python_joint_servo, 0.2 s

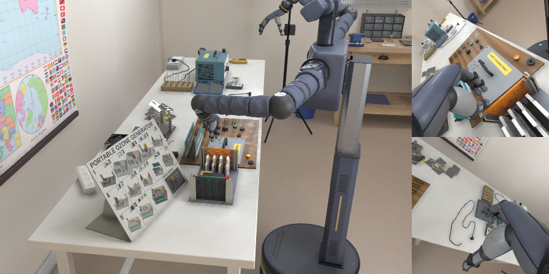R joints 40 123 -11 118 118 -69 19, 361 -410 441, 0 0 -100, 100 0 0, 96, tips 15 -12 123, 21 106 124, 4 106 125, -13 107 122, -28 104 102. L joints 77 80 -83 88 128 -81 -89, 437 407 157, 0 -5 -100, 3 100 -5, 13, tips 15 -33 124, 24 -61 126, 7 -61 125, -10 -40 66, -22 -39 59. Torso joints 816. Base. Camera -45 1950 909, 29 -86 -42, -95 -32 0
right.servo_j([0.701, 2.154, -0.192, 2.059, 2.056, -1.212, 0.325])
right.gripper.move(0.096)
right.move_thumb(0.015, -0.012, 0.123)
right.move_index(0.021, 0.106, 0.124)
right.move_middle(0.004, 0.106, 0.125)
right.move_ring(-0.013, 0.107, 0.122)
right.move_little(-0.028, 0.104, 0.102)
left.servo_j([1.342, 1.391, -1.454, 1.538, 2.238, -1.406, -1.553])
left.gripper.move(0.013)
left.move_thumb(0.015, -0.033, 0.124)
left.move_index(0.024, -0.061, 0.126)
left.move_middle(0.007, -0.061, 0.125)
left.move_ring(-0.010, -0.040, 0.066)
left.move_little(-0.022, -0.039, 0.059)
torso.move(0.816)
base.move(0.000, 0.000, 0.000)

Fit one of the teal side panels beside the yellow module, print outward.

right.servo_j([0.704, 2.154, -0.194, 2.059, 2.057, -1.213, 0.323])
left.servo_j([1.376, 1.261, -1.430, 1.411, 2.211, -1.562, -1.646])
left.move_middle(0.007, -0.060, 0.125)
left.move_ring(-0.010, -0.040, 0.065)
left.move_little(-0.021, -0.039, 0.059)
